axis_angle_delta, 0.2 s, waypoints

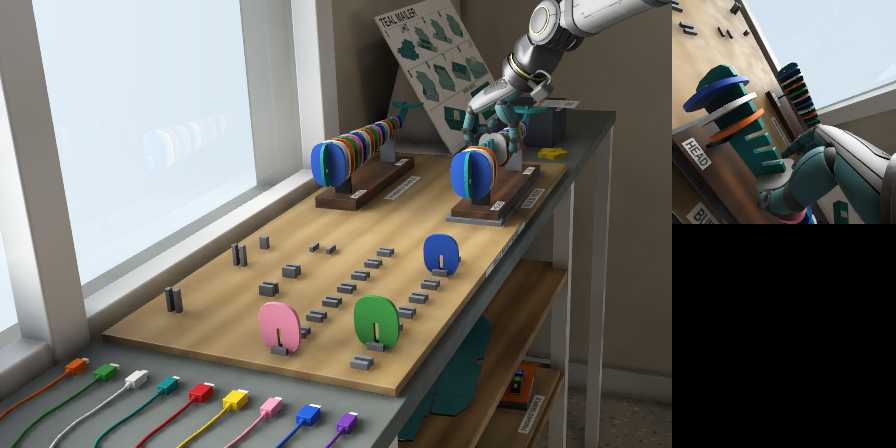R 536 -286 105, -1 -26 -97, 100 2 -1, 33, tips 12 8 104, 12 70 105, 5 37 62. Base. Camera 167 987 457, 43 -84 -34, -90 -43 -6

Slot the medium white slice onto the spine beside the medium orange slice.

position: -0.2 0.1 -1.7; rotation: -0.08 -0.83 0.55 0.9; gripper: 3.2; thumb: 0.0 0.0 0.0; index: 0.0 0.0 0.0; middle: 0.0 0.1 0.3
base: 0.0 0.0 0.0
